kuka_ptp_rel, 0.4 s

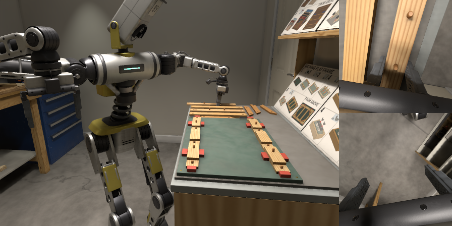R joints -13 100 32 124 -71 100 -140, 309 -348 1046, 0 0 -100, 0 100 0, 110. L joints 88 133 -101 101 90 -85 12, 65 601 875, -10 -10 -99, -70 71 0, 38. Torso joints 389. Base. Camera 979 -452 1234, -77 57 -29, 60 80 -2

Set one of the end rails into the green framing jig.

R: PTP_REL {A1 -0.13, A2 0.19, A3 -0.02, A4 -0.08, A5 0.05, A6 -0.17, A7 -0.03}
L: PTP_REL {A1 -3.28, A2 -0.51, A3 9.84, A4 3.23, A5 3.72, A6 -6.68, A7 3.75}
L: GRIP(27.5)
